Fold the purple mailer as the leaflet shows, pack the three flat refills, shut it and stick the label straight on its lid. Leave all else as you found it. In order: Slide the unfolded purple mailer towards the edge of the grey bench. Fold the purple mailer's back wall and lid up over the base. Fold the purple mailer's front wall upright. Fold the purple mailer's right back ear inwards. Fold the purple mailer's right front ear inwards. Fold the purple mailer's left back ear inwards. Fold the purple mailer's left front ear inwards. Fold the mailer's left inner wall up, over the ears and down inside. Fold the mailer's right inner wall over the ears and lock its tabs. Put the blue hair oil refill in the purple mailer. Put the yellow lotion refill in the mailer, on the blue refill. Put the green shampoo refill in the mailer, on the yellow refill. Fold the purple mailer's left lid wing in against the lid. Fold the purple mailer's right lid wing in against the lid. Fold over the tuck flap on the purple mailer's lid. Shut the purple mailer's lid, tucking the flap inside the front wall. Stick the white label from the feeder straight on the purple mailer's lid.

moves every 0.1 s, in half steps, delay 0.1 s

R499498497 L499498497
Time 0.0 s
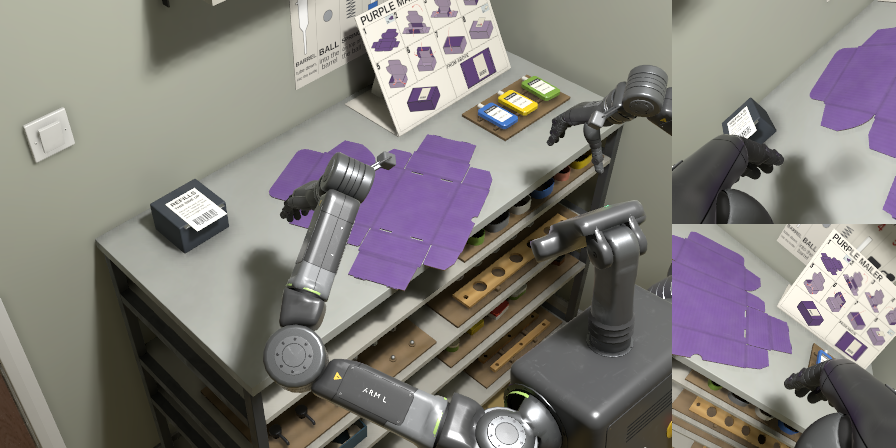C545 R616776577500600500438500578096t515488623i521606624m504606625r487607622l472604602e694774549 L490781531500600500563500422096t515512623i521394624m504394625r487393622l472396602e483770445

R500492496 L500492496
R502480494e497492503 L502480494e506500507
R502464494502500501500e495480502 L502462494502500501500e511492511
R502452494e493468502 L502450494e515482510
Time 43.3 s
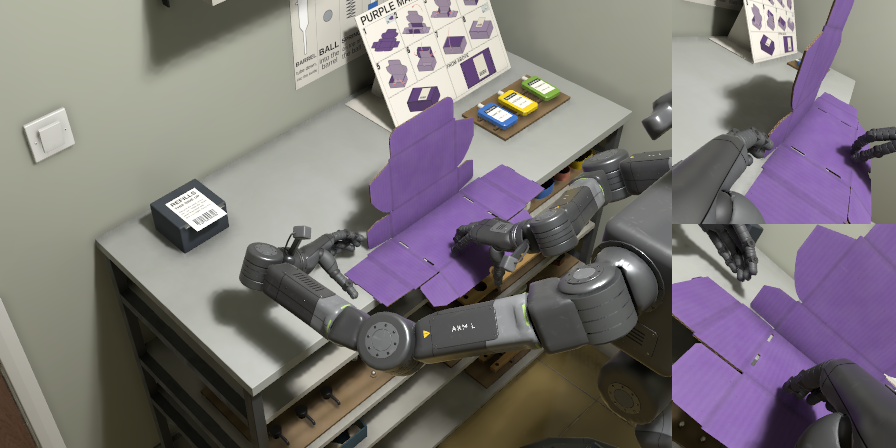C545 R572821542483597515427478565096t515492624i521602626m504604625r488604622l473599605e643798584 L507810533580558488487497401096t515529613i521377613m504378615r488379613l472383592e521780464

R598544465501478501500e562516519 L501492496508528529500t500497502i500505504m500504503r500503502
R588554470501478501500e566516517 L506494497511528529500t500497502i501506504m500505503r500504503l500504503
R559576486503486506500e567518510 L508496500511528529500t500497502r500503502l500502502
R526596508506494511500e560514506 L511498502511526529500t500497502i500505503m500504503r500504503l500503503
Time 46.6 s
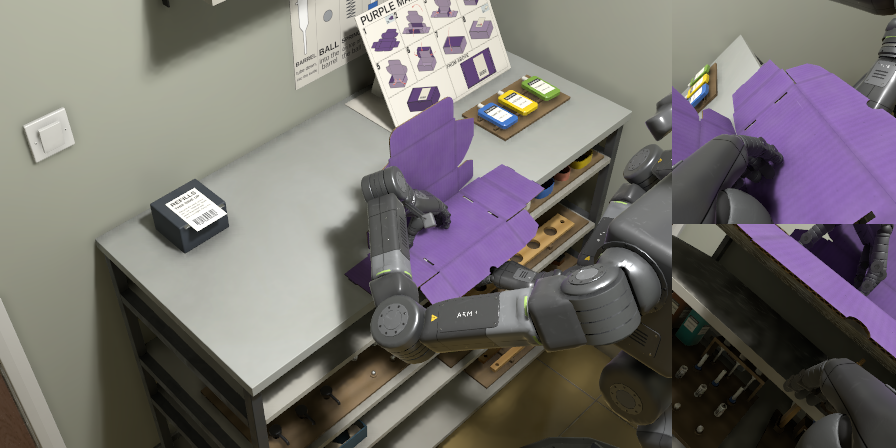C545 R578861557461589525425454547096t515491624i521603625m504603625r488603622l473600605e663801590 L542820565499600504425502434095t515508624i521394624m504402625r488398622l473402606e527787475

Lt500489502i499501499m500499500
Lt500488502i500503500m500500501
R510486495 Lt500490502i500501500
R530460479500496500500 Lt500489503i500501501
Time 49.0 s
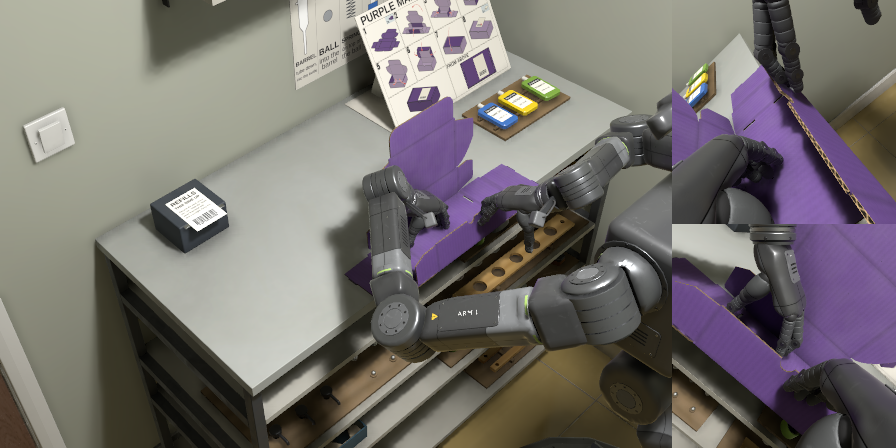C545 R580810557493600507426490566096t515491624i521603625m504603625r488603622l472601604e651785597 L542821565499600504425501434094t514507624i521394624m504403624r488398622l472399604e527787475

R471536525505508507500m500505499
R477546522506508505500 Lt501496501
R484544518504504504500
R492534512
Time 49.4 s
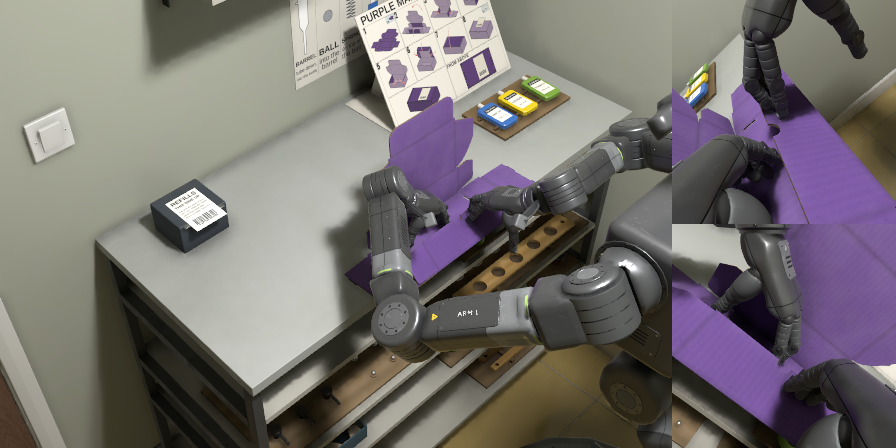C545 R575815561488599512430483570096t515491624i520602626m503602624r488603622l472601604e651787596 L542821565498600504425501434094t514507624i521394624m504402624r488398622l472399604e527787475

hold
Ri501502499m501506501
hold
Rm502507501 Lt502497501
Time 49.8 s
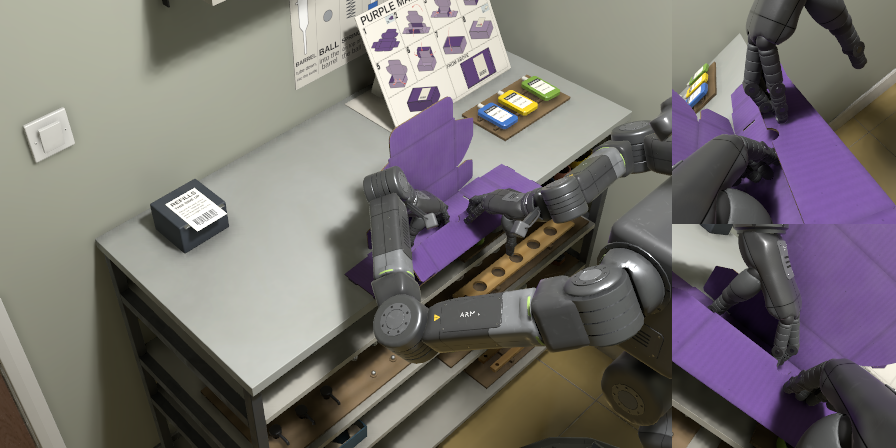C545 R575816562485598514431480569094t515491624i520600626m503601624r488603622l472601604e652788596 L542821565498600504425501434094t513507624i521394624m503402624r488398622l472399604e527787475

Ri502505498
Rm502509502
R496526507493500490500i501506498m502510502r499501499 Lt501496501
Ri501507498 Li500501500
R496526507i501507497m502511501
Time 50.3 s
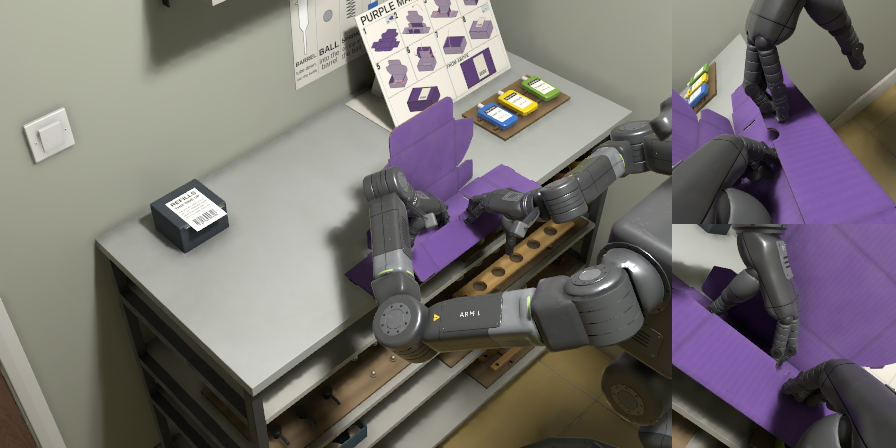C545 R575816562485598515431479570095t515491624i522601626m504600625r487604621l472601604e651788596 L542821565498600504425501434094t513507624i521395624m503402624r488398622l472399604e527787475

Rm502512501
Ri500504498
Ri499501499
Ri499500500m502513500
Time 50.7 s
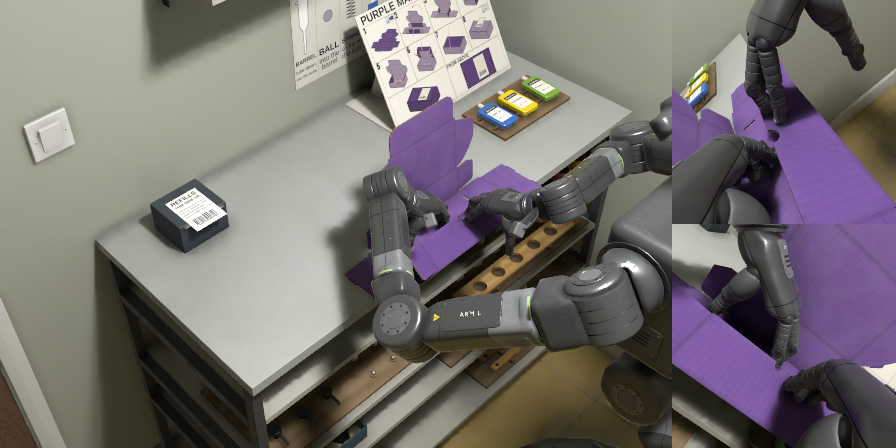C545 R575816562486598515431479570095t515491624i521602625m504601626r487604621l472601604e651788596 L542821565498600504425501434094t514507624i521395624m503402624r488398622l472399604e527787475

hold
hold
Rm502514499
hold
hold
Rm502515499
hold
Rm503515499
hold
Rm503516499
hold
hold
hold
Rm502516498
hold
Rm502517498
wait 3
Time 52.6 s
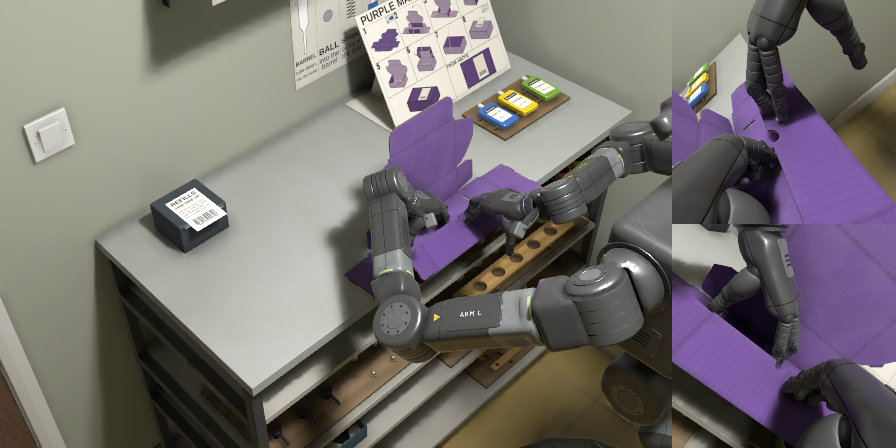C545 R575816562486598515432480570096t515491624i521602626m504602625r487604621l472601604e651788595 L542821565498600504425501434094t514507624i521395624m503402624r488398622l472399604e527787475

Rm503517498
hold
hold
hold
hold
Rm503518497
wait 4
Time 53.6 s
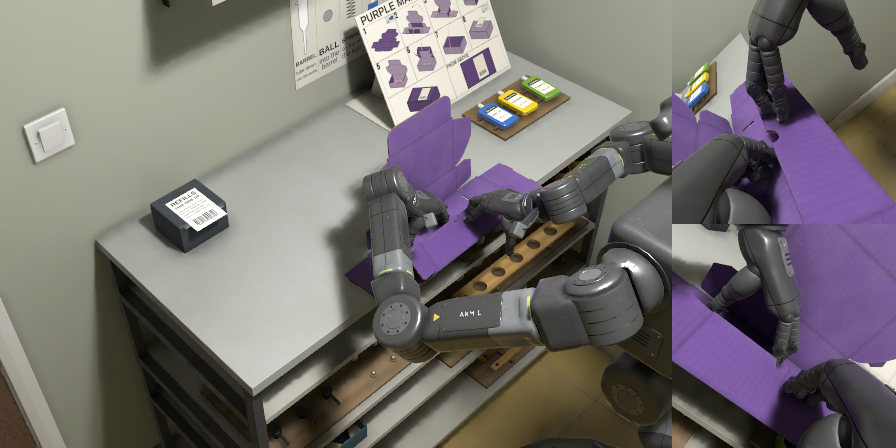C545 R575816562486598515432480570096t515491624i521602626m504604625r487604621l472601604e651788595 L542821565498600504425501434094t514507624i521395624m503403624r488398622l472399604e527787475

Rm503515498
hold
hold
hold
Rm503514498
hold
hold
Rm503514499
hold
Rm502513499
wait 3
Rm503513499
Rm503512499
hold
R495520509
R497510506491498492500m503512500e502492507
R501496501490496490500
R508482497488494489500 Lt501496501
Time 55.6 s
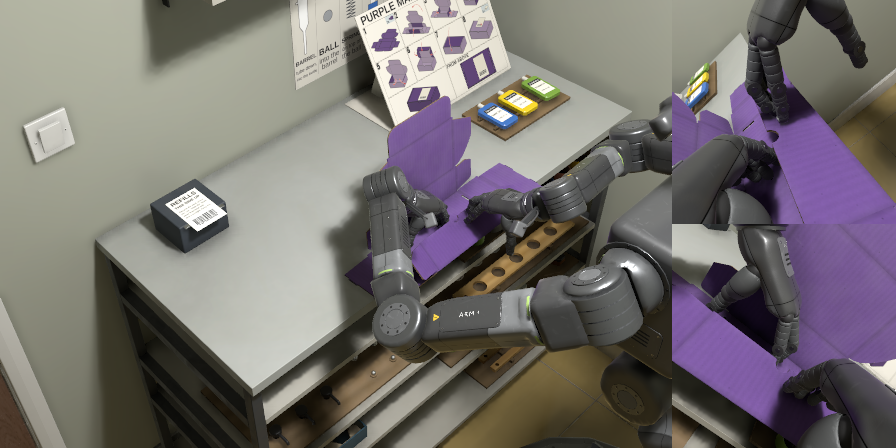C545 R576816561488598513431482570096t515491624i521602626m504605626r487604621l472601604e651786596 L542821565498600504425501434094t514508624i521395624m503403624r488398622l472399604e527787475

R514472491490492490500m502510498
R518474487491492492500m500506498
R521480484493492493500m499501499 Li500499500
R525490482496492496500m499499499
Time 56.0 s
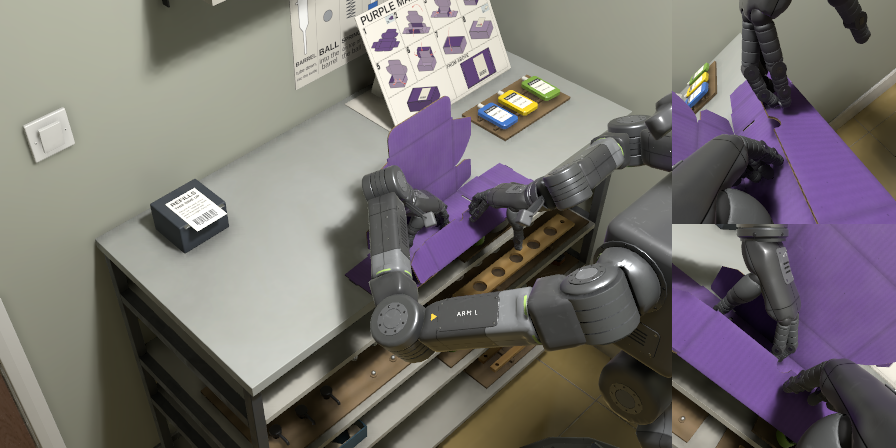C545 R580810558492599507426490567096t515491624i521602626m505614625r487604621l472601604e651785597 L542821565498600504425501434094t515507624i521394624m504402624r488398622l472399604e527787475

R526496481499492499500t500502501i500501500m499497500r501497500l499500500
R526490483501496501500t500505501m499494501
R524474489503498503500t500511502i500498500m499493501r500497501l500499500 Lt500497501
R525464499502500504500t500512502i500496501m499494501 Lt500498501
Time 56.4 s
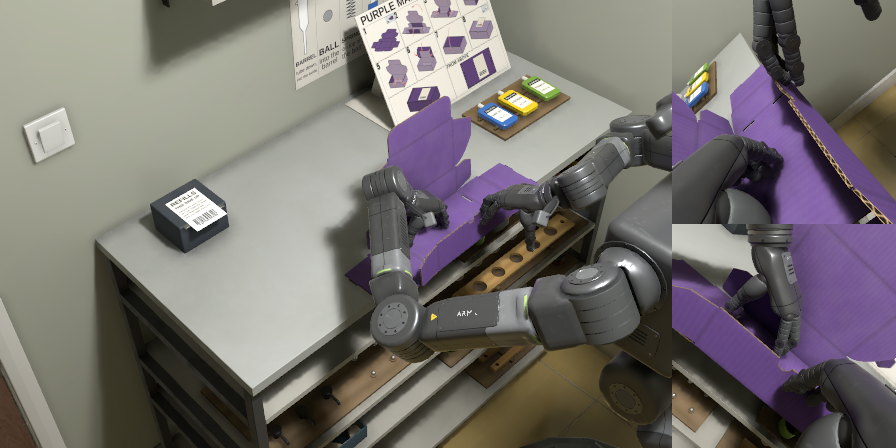C545 R585807555491599508425488564089t515499625i521600626m504606625r488601622l472597606e651785597 L542821565498600504425501434094t515507624i521394624m504402624r488398622l472399604e527787475

R529466513500500503500t500510501i500496501m500495500r500498500e519480518
R531476543499498504500t500508500i500496501m500496500r500498500l499502499 Lt500497501
R534484569496496504500t500495498i500498499r500497500l499499501
R539490588494496503500t500494498m500495500r500495500
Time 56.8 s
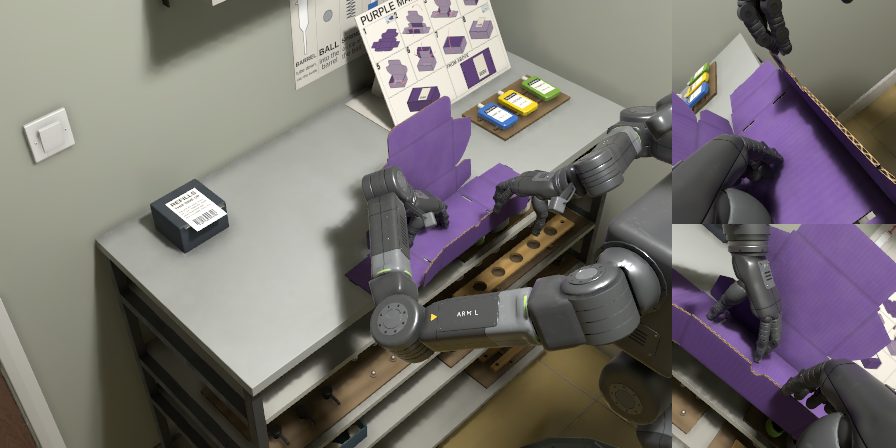C545 R590802562488599507424486564077t515506626i521596627m504602625r487598622l472596607e662780603 L542821565499600504425501434094t515507625i521394624m503402624r488398622l472399604e527787475

R537492592493496505500t500497499i500498499m500493500l500497501 Lt500496501i500501500
R536492593493498505500i500496500m500490500r500495500
R533492591493498505500t500504500i500495500m500495500r500495500l500497501e625456504
R523496587493498505500i500496500m500495500r500495500l500497501 Lt500495501
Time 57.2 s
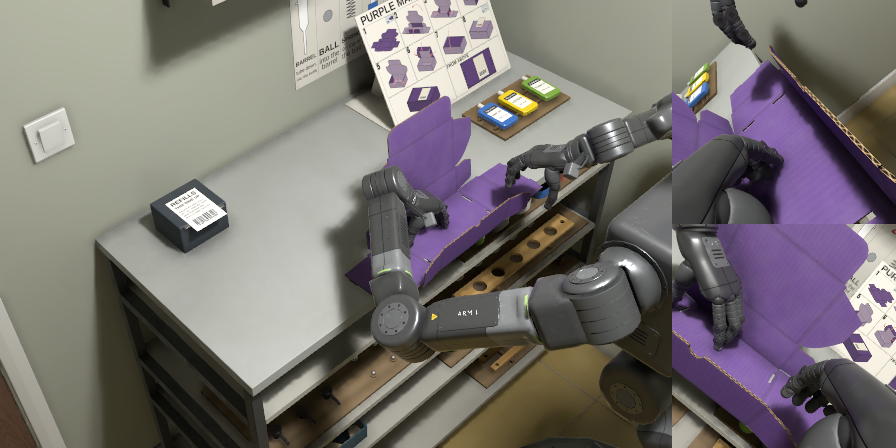C545 R598801580485599502423487563074t515503625i521592626m504592625r488592622l472592608e689774606 L542821565499600504425501434094t515507624i521395624m503403624r488398622l472399604e527787475

R510502586493498505500t500504500i500496500m500495500r500495500l500496501 Lt500494501m501497501
R492512580492498503500t500503500i500496500m500495500r500496500
R477518577490498499500t500504500i500496500m500495500r500495500l500496501 Lt500495501
R463524578489498498500t500504500i500496500m500495500l500497500 Lt501496501i500499500
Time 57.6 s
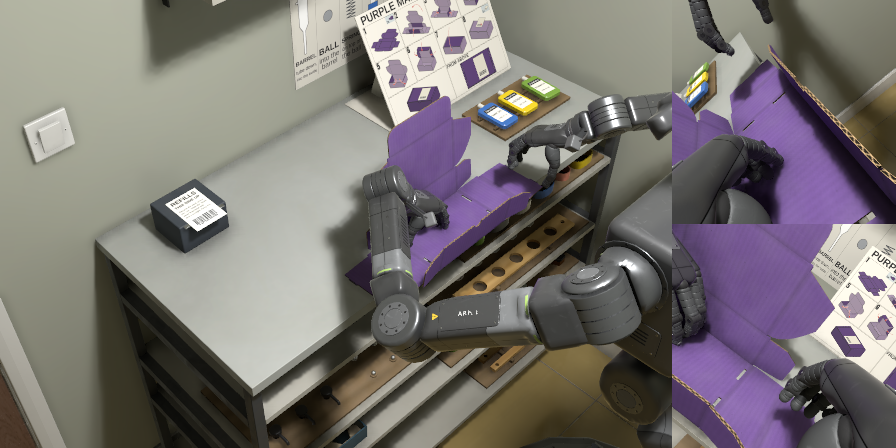C545 R598802596484599496422490562064t515508625i521587626m504587625r488586622l472588609e700769605 L542821565498600504425501434094t514508624i521395624m503403623r488398622l472399604e527787475

R453526580487500499500t500504500i500496500m500495500r500495500l500495500 Lt501497501
R449528581487500499500t500504500i500496500m500495500
R453526577489500500500t500501500i500499500m500499500 Lt500498501i500499500m500496502
R468518552t500509500i500496500m500498500
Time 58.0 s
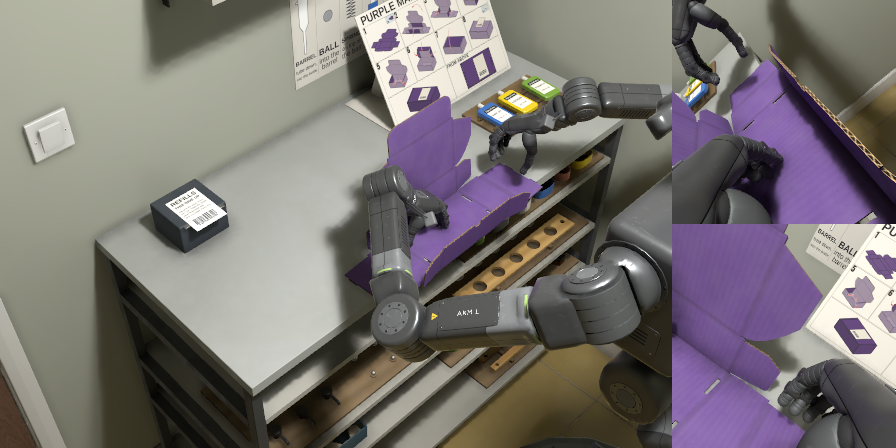C545 R588808613485598486422497562055t515512625i521583626m504581625r488581622l472583609e693772606 L542821565498600504425501434095t515508624i521393624m504403623r488398622l472399604e527787475

R485508522497500500500t500501500i500499500m500499500
Rt500503500i500498500m500498500
Rt500497500m499500500
Lt500499501
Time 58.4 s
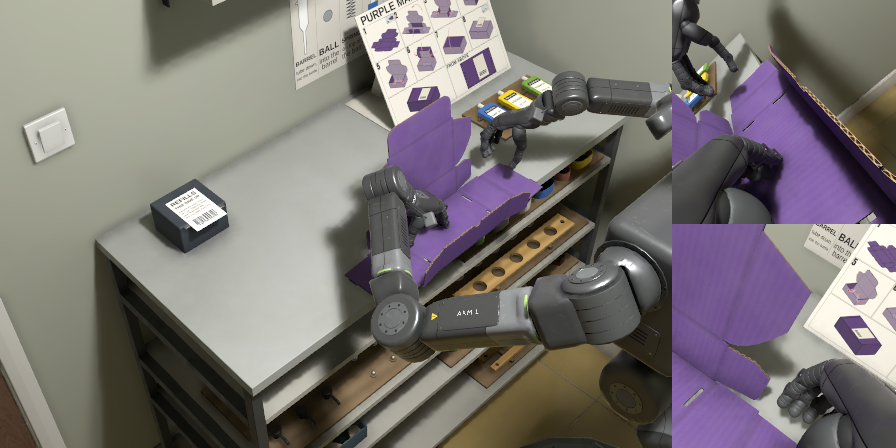C545 R587809614485598485422497562050t515515625i521581626m504580625r488581622l472583609e692772606 L542821565499600504425501434095t515508624i521393624m503403623r488398622l472399604e527787475

hold
hold
R499502499m501500500
hold
hold
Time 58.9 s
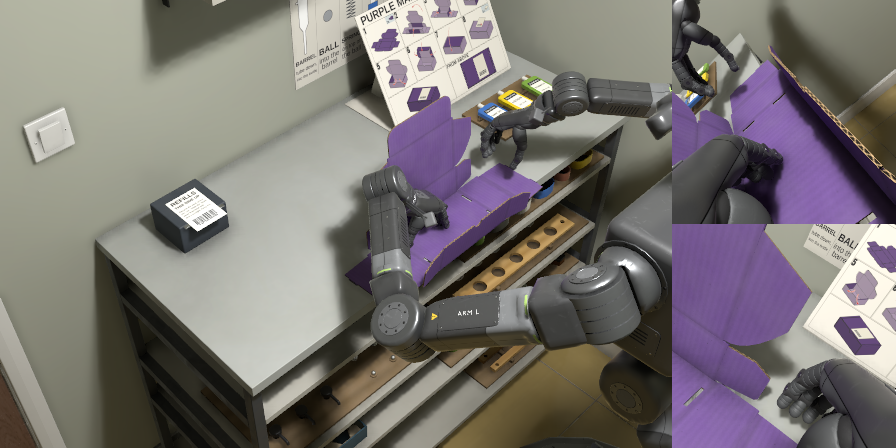C545 R587809614485598486422497562052t515513625i521580626m504580625r488581622l472583609e692772606 L542821565499600504425501434096t515509624i521393624m503403624r488398622l472399604e527787475

hold
R485518513499500499500e487500502
R473534527496500499500
R465544535496498499500
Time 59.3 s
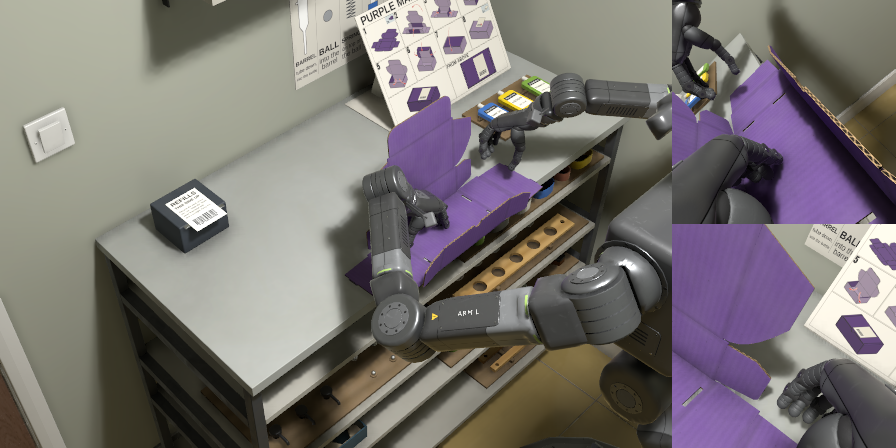C545 R584813617485598484422499562052t515513625i521580626m504580625r488581622l472583609e689773606 L542821565499600504425501434096t515509624i521393624m503403624r488398622l472399604e527787475

R466544528496498499500
R459528494
R456510454500502500500
R484500423500508500500
